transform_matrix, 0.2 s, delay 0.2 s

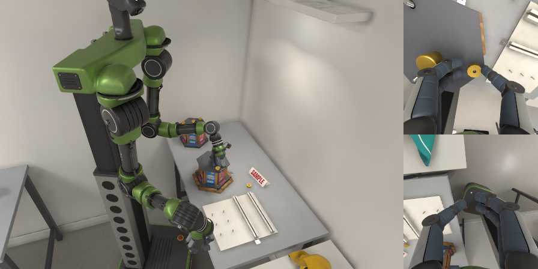R 342 -369 1056, -10 -4 -99, -90 -42 11, 16, tips 0 -17 145, 12 16 146, -12 16 147. L 395 140 1012, 0 -1 -100, 61 -80 0, 31, tips 0 27 146, 12 -22 147, -12 -21 146. Base. Camera 400 -908 2020, -7 80 -60, 100 10 1
right matrix: 0.423 -0.900 -0.104 0.342 -0.906 -0.421 -0.041 -0.369 -0.007 0.111 -0.994 1.056; gripper: 0.016; thumb: 0.000 -0.017 0.145; index: 0.012 0.016 0.146; middle: -0.012 0.016 0.147
left matrix: 0.796 0.606 0.000 0.395 0.606 -0.796 -0.005 0.140 -0.004 0.004 -1.000 1.012; gripper: 0.031; thumb: 0.000 0.027 0.146; index: 0.012 -0.022 0.147; middle: -0.012 -0.021 0.146
base: 0.000 0.000 0.000

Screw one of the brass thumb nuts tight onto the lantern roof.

right matrix: 0.423 -0.900 -0.103 0.341 -0.906 -0.421 -0.041 -0.369 -0.006 0.110 -0.994 1.057
left matrix: 0.625 0.780 -0.004 0.404 0.780 -0.625 -0.003 0.120 -0.005 -0.001 -1.000 1.011; gripper: 0.028; thumb: 0.000 0.022 0.145; middle: -0.012 -0.022 0.146
